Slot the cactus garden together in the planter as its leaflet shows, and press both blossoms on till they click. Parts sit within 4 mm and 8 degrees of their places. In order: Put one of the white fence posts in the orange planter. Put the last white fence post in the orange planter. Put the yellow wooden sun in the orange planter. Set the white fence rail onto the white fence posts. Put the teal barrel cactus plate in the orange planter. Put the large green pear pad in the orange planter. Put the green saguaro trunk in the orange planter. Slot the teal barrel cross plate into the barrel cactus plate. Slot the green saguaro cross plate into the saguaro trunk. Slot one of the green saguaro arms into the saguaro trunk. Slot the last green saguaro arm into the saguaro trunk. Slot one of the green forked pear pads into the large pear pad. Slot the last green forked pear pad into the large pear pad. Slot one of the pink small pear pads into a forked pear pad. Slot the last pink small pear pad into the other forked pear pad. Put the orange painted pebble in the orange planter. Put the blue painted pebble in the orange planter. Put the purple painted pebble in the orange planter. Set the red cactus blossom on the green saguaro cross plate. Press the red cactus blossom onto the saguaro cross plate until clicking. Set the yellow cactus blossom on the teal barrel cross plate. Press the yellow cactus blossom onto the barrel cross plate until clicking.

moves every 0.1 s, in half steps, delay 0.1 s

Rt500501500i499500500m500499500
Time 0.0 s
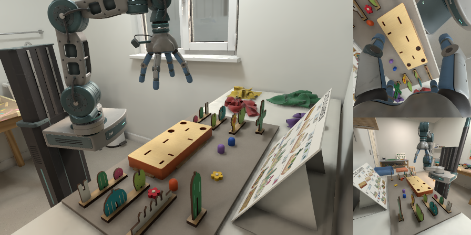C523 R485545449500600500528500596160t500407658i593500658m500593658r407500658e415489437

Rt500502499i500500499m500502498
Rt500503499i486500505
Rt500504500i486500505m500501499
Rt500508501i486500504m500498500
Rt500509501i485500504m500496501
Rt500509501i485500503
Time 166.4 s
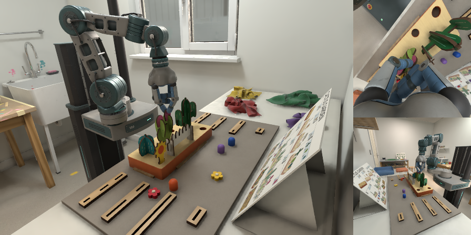C523 R484574444505600495581493442001t500490657i477500596m500511658r517500625e412492461

hold
hold
Rt500492499m500506500
hold
Rt500492499
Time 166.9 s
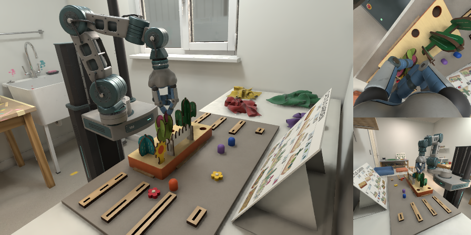C523 R485575444505600495581493442003t500489657i477500596m500511658r517500625e412491461

Rt500491499m500506500
Rt500488501m500506500
Rm500506500
Rm500506500
Rm500506499
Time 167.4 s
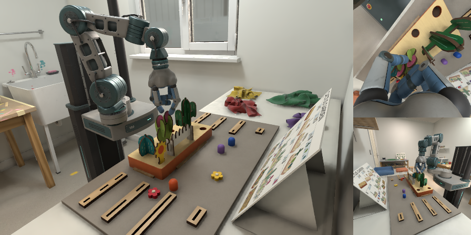C523 R485575444505600495581493442028t500473656i477500596m500520658r517500625e412491461

Rm500506499
hold
Rt500500501m500503500
hold
R500498500
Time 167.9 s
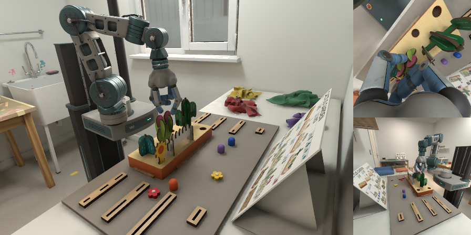C523 R485575444505600495581493442037t500471657i477500596m500528657r517500625e412491461

R499484496
R500470490500498500500
R502468465500494500500
R506474437498490502500
R507484414497484505500
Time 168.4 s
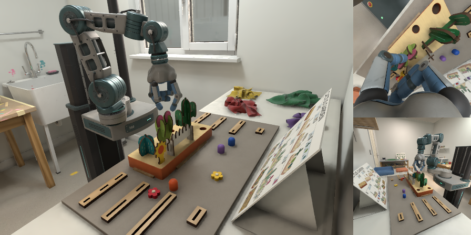C523 R485569439505600495583493445037t500471658i477500596m500528657r517500625e412491461

R508496402495480505500
R507508398495478505500
R507516398495478505500
R507524398493478504500
R508532400493478504500
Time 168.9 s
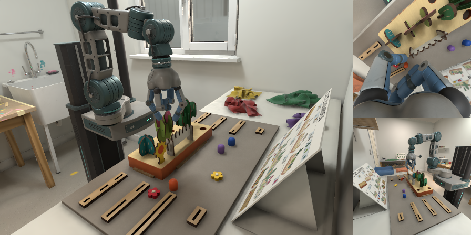C523 R486570413502600493592496461037t500471658i477500596m500528657r517500625e425489457

R509542404493478504500
R508552408493478506500
R508562416493476506500
R506572427493478504500
R504584448495482503500e532528452
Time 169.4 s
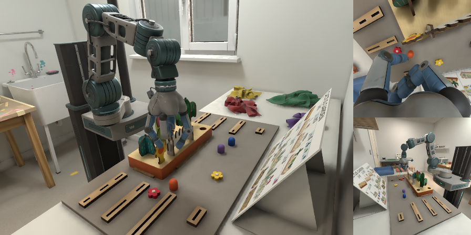C523 R488583389499599489598499482037t500471658i477500596m500528657r517500625e438493444

R503590467496486501500
R502578483496492501500
R503558497
R503532503498498498500
hold
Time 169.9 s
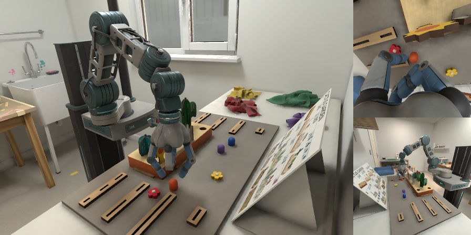C523 R489602382498599486599501490037t500471658i477500596m500528657r517500625e446499434

hold
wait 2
R500500500
R500508500
R500522500
R500530500
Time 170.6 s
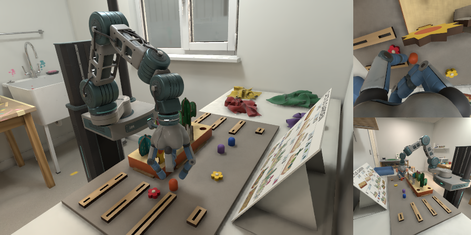C523 R489603383499599486600500490037t500471658i477500596m500528657r517500625e446500434

R500530500
R500522502
R500510500
hold
hold
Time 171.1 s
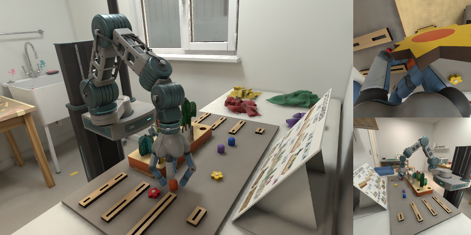C523 R489609383499599486600500490037t500471658i477500596m500528657r517500625e448501432

Rt500507499m500494500
hold
Rt500505500m500494500
Rm500496500
Rm500496500
Rt500501500m500494499
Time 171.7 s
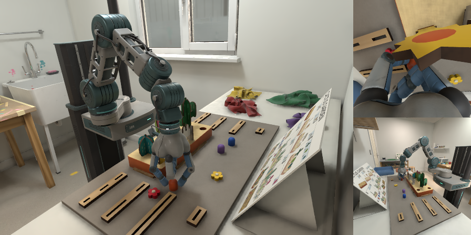C523 R489609382499599486600500490026t500477658i477500596m500523658r517500625e448501432

Rt500502500m500493499
Rt500503499m500492498
Rt500504499m500492498
Rt500505498m500492497
Rt500506497m500494496
Rm500496497
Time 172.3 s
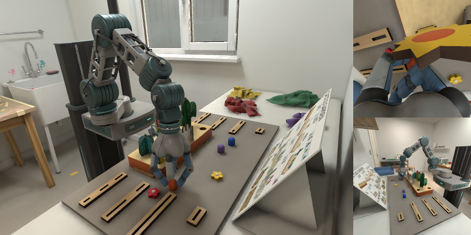C523 R489609382499599486600500490024t500477658i477500596m500520659r517500625e448501432

R500498500
R500482500
R500462502
R500436508
R497414515500498502500
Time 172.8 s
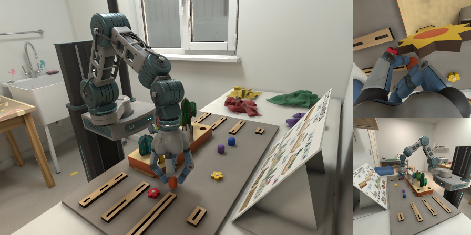C523 R489605383499599486600500490024t500479657i477500596m500522658r517500625e447500433

R492404527500496502500
R490402539500494500500
R487408552500494500500
R486414565500492502500
R486424573502492502500
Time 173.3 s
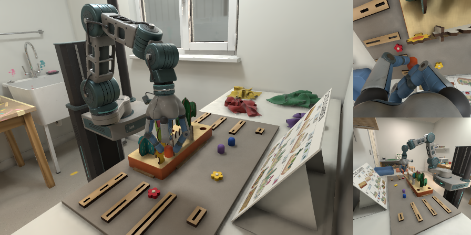C523 R486579393500599485600500494024t500479657i477500596m500522658r517500625e433491448

R486432581502494502500
R487440587500494502500
R491446594500494502500
R496456599502494502500
R501464602502492502500
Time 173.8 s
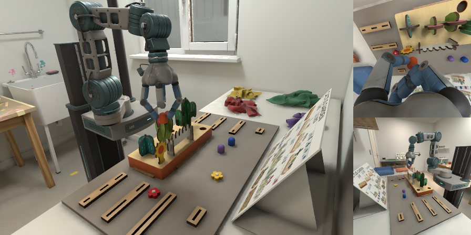C523 R483564413500599485600500500024t500479657i477500596m500522658r517500625e422489458

R505474603500492502500
R512480606500494502500
R518490607502494502500
R525498607502494502500
R528508604500494500500
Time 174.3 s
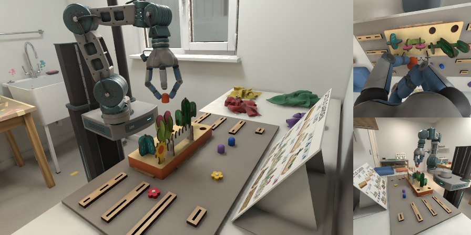C523 R485557440501599485600500506024t500479657i477500596m500522658r517500625e417491458

R533516601500492500500
R539528598502492502500
R541540591502492502500
R540554583500494500500e546490514
R535568574502494500500
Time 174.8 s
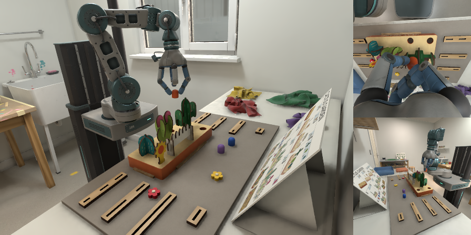C523 R494563466502599485599500512024t500479657i477500596m500522658r517500625e427492456

R527584555504494499500
R522594540
R511600520
R502596508
R500576500
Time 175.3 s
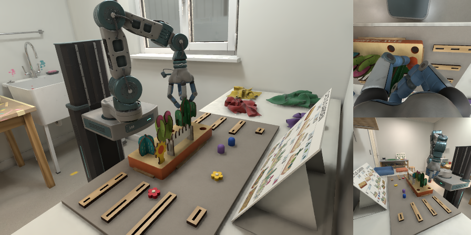C523 R501585479502599485599501516024t500479657i477500596m500522658r517500625e441489463

R500552500
R498528500
hold
hold
hold
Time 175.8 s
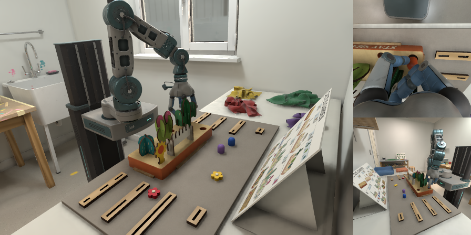C523 R501597479502599486599500516024t500479657i477500596m500522658r517500625e446489466

R498502498
R494504499502500500500
R496506501
R498508500
R500510500
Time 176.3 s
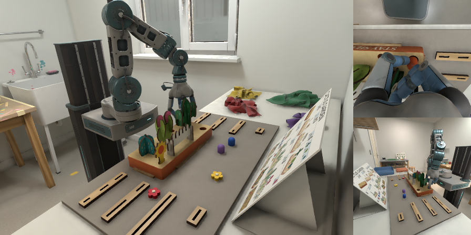C523 R500598479503599487599499516024t500479657i477500596m500522658r517500625e446489465

R500510500
R500510500
R500510500
hold
hold
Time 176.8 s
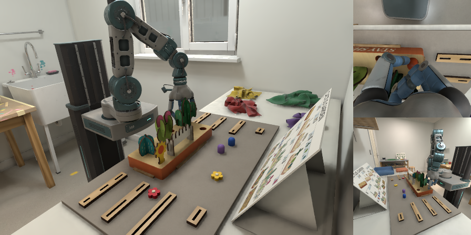C523 R500600479503599487599499516024t500479657i477500596m500522658r517500625e448490466

hold
Rt500489500m500507500
Rt500491498m500506499
Rt500492497
Rt500497500m500504500
Rt500500502m500501500
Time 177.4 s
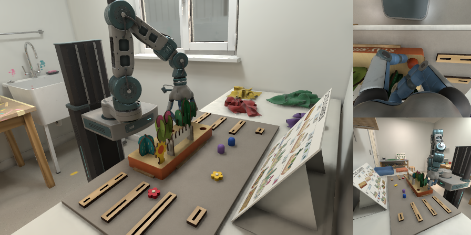C523 R500601479503599487599499516037t500471655i477500596m500527658r517500625e448490466

Rt500501503
hold
hold
Rt500501500
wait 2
R500476500
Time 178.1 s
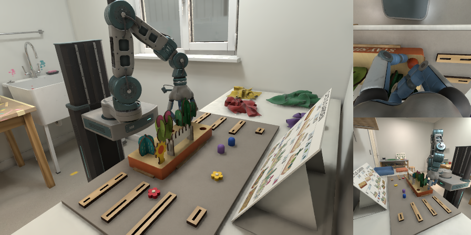C523 R500601479503599487599499516038t500472657i477500596m500528658r517500625e448490466

R500452500
R500436500
R504434501
R524444505500502500500
R547460510498506500500
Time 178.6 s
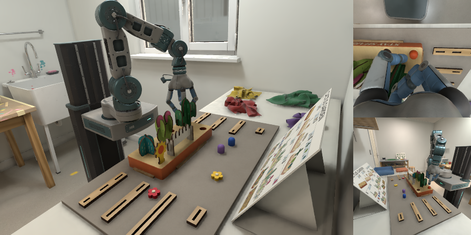C523 R501587479503599487599499516038t500472657i477500596m500528658r517500625e441489463

R577474515496512501500
R600482516494518501500
R610490508494522501500
R612498495494522499500
R606508472494522499500
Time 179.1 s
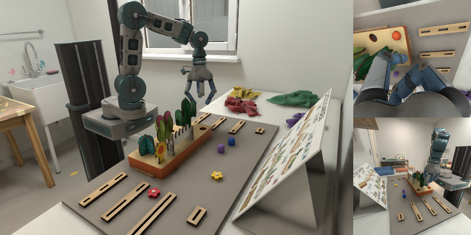C523 R524581482499599484600501501038t500472657i477500596m500528658r517500625e458490472

R598514451494522499500
R578522427494522499500
R558526411493522497500
R539534401493522497500
R526540398491522498500
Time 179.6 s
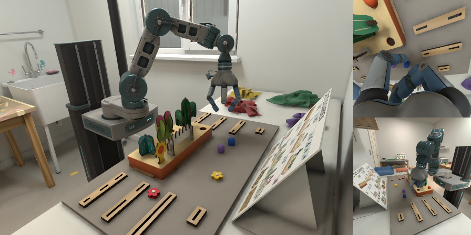C523 R545586465495598479598501481038t500472657i477500596m500528658r517500625e481497476

R514550400492522500500
R508558410494520499500e533534464
R504560436496514499500e523532468
R500552465
R500530490500502498500
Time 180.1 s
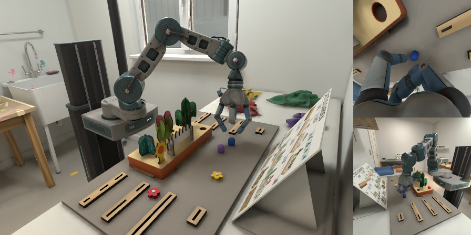C523 R548601443490597476594501465038t500472657i477500596m500528658r517500625e492506467

hold
hold
hold
R500514500
R498528500
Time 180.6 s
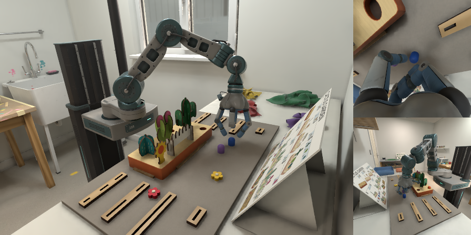C523 R548603443491597476594500465038t500472657i477500596m500528658r517500625e492507467

R498532502
R498526502
hold
R500506500
R500500500
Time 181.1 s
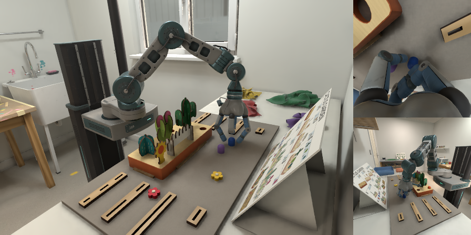C523 R547609443491597476594500465038t500472657i477500596m500528658r517500625e493509466

hold
hold
R498500500498500500500
Rt500506500m500494500
hold
Rm500494500
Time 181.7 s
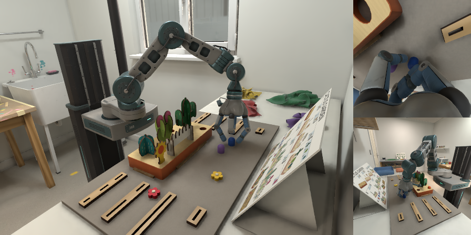C523 R547609443491596475594500465036t500473657i477500596m500527658r517500625e493509467

Rm500495500
hold
Rt500501500m500495499
Rt500502500m500494498
Rt500503500m500493498
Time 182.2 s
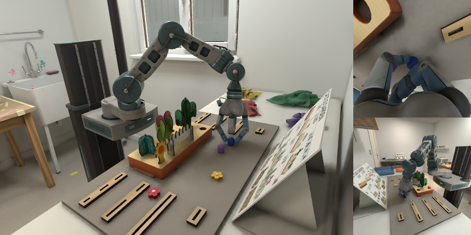C523 R547609443491596475594500465025t500477658i477500596m500521658r517500625e494509467

Rt500504499m500493497
Rt500505499m500493497
Rt500506498
hold
hold
R500484500500504500500
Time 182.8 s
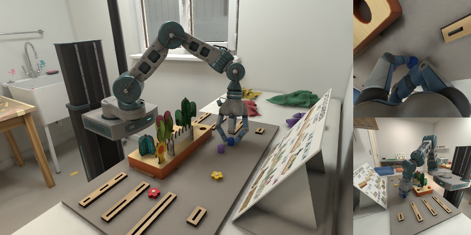C523 R547609443491596475594500465023t500478658i477500596m500521658r517500625e494509467

R498468502500510500500
R493462506500522500500
R486466509500532500500
R484472510500536500500
R480476511500538500500
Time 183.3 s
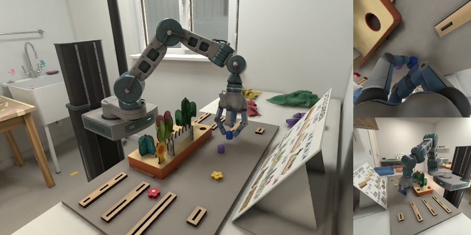C523 R545601445486596478584500446024t500478658i477500596m500521658r517500625e491506468

R478478513500538500500
R477480516500538500500
R475484518500538500500
R473486518500538502500
R473488516500538502500
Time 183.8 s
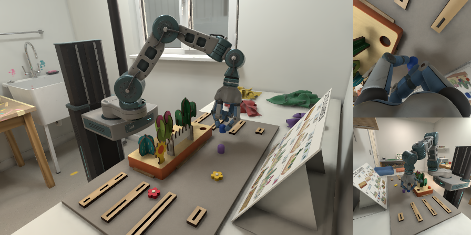C523 R539596449480597483563499422024t500478658i477500596m500521658r517500625e489503468

R473490516500538500500
R473492516502538500500
R473492518502538500500
R471494517500538500500
R471494517500538500500
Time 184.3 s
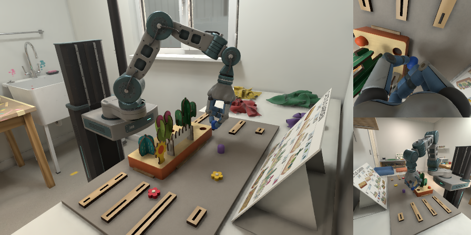C523 R532594454476597491532499405024t500478658i477500596m500521658r517500625e484500466

R471496517502538500500
R471498517502538502500
R470502519502538502500
R470506521500536500500e477492491
R477516516500524500500
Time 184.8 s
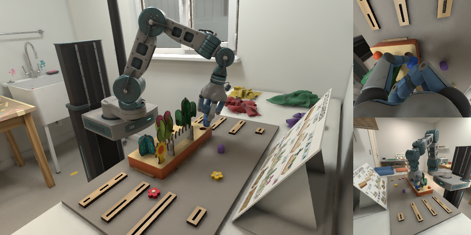C523 R524594459474597500498500400024t500478658i477500596m500521658r517500625e478497465

R487520507
R497516503
R498506500
hold
R500498500500502500500
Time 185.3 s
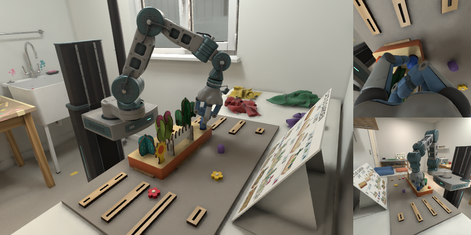C523 R521597461474597502491500400024t500478658i477500596m500521658r517500625e477497464

hold
R500500500
hold
R498504502500500498500
R497508503
R497510503498500498500
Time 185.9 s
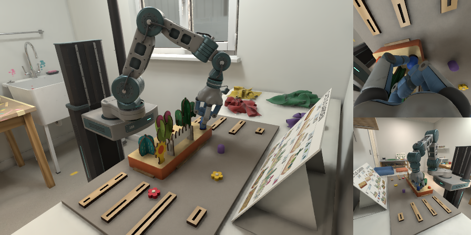C523 R521597461474597502490500401024t500478658i477500596m500521658r517500625e476497464

R498512500
R498512500
R498512498
hold
R500502500
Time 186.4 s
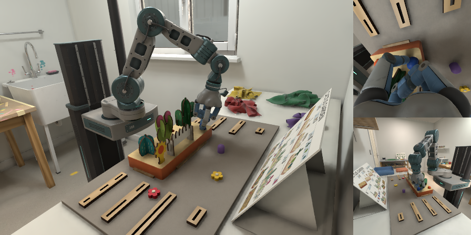C523 R521600461475597501490499401023t500478658i477500596m500520658r517500625e477497464

hold
hold
Rt500490499m500506499
Rt500492497
Rt500492497
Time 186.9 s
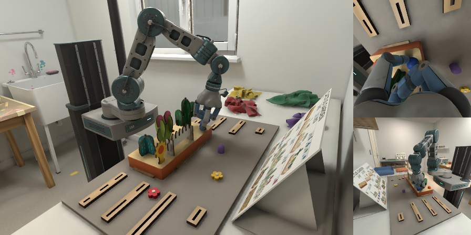C523 R521600461475597501490499401029t500474657i477500596m500522657r517500625e477497464

Rt500495500m500506501
Rt500499501m500503500
Rt500502502
Rm500501500
hold
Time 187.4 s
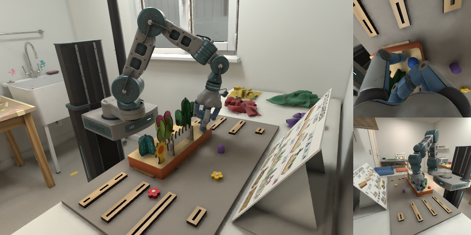C523 R521600461475597501490499401039t500470657i477500596m500528657r517500625e477497464

Rt500501500
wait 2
R500480500
R500462498
R501458494500498500500
R506466488500492500500
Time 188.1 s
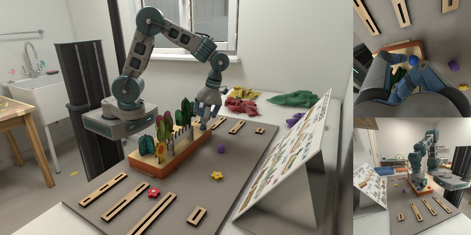C523 R521596461475597501490499401038t500471657i477500596m500528657r517500625e475496464

R512478481500482502500
R514488472499472504500
R514496470497464505500
R514498470497462505500
R514500472497462505500
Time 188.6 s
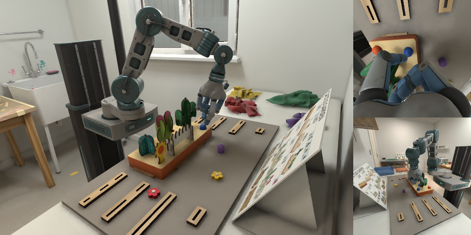C523 R523591455474596496509498400038t500471657i477500596m500528657r517500625e476497464

R514502472497464503500
R514504472497464503500
R514504472497462503500
R514506472497462503500
R514506472497462505500
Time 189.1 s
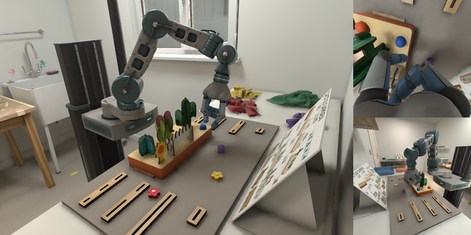C523 R527592447474595485542497409038t500471657i477500596m500528657r517500625e481499466

R514506470497464505500
R514508472498464502500
R512512473498462502500
R510512473497462503500
R513514475497462503500
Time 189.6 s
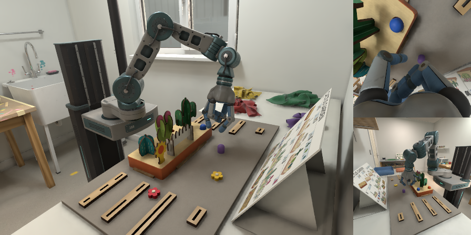C523 R531594440477594475570498428038t500471657i477500596m500528657r517500625e484501466

R511516475497464505500
R509518477497464505500
R510522479498464502500
R509528484498470500500
R505530487498478500500
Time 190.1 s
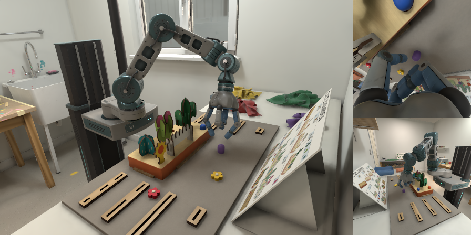C523 R534598433484593467590500456038t500471657i477500596m500528657r517500625e486502466

R503520493
R500508498500496500500
R500500500
hold
hold
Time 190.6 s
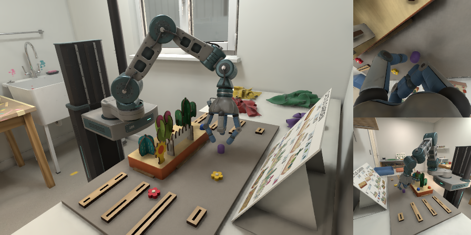C523 R535603431487593464594500465038t500471657i477500596m500528657r517500625e486503465

hold
R500514500
R500528498
R498532498
R498526500
R500516500
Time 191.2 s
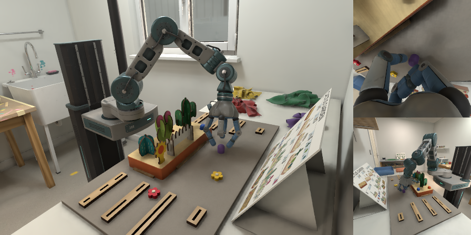C523 R535607431487593464594500465038t500471657i477500596m500528657r517500625e488505465

R500506500
hold
hold
hold
Rt500507500m500494501
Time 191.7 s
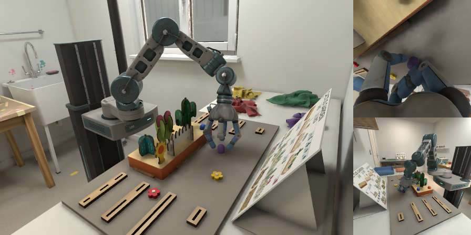C523 R535609431487593464594500465038t500471657i477500596m500528657r517500625e489506465

hold
Rm500494500
Rm500495499
hold
Rm500494499
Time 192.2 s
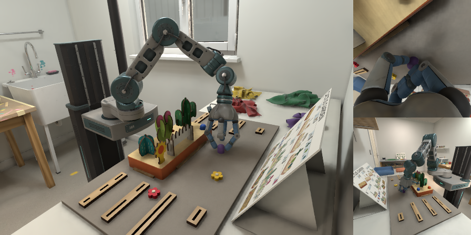C523 R535609431487593464594500465026t500477658i477500596m500523658r517500625e489506465

Rt500501500m500492498
Rt500502500m500491498
Rm500491497
Rt500504499
Rt500506498m500493496
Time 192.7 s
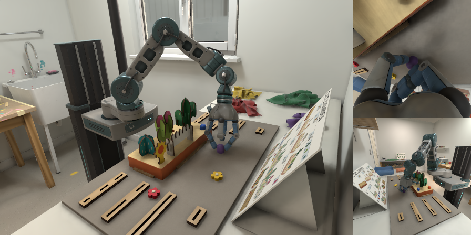C523 R535609431487593464594500465024t500476659i477500596m500519658r517500625e489506465

hold
R500498500
R500484500
R500462500
R496434501500494500500
